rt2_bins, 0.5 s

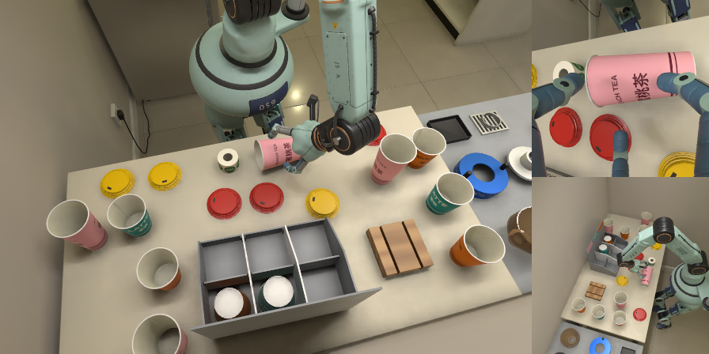R 277 -99 115, -58 -12 -80, 67 49 -56, 82, tips 0 -49 147, 42 24 146, -42 25 147. Base. Camera 637 -426 823, -39 28 -88, 58 82 0

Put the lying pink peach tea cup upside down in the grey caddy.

0 129 164 126 88 153 180 107 128 128 128 128 128 128 128 128 128 128 128 128
